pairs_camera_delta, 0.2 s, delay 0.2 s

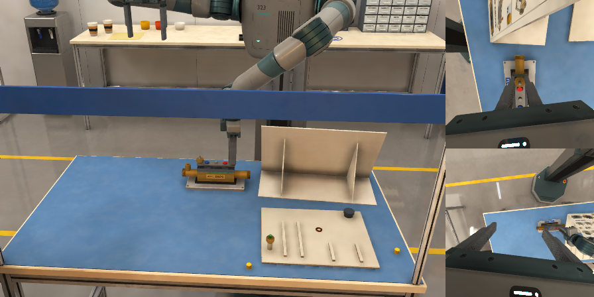R -284 -424 1660, 0 89 45, 95 14 -28, 128. L 36 40 1660, 0 89 45, 5 45 -89, 27. Base. Camera 889, 0 -89 -45

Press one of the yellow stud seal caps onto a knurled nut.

L: position x=-1 y=+0 z=+0 rotation rx=-0.3 ry=+0.7 rz=+0.7 grip=+15 | base forward=+0 left=+0 turn_left=+0.0
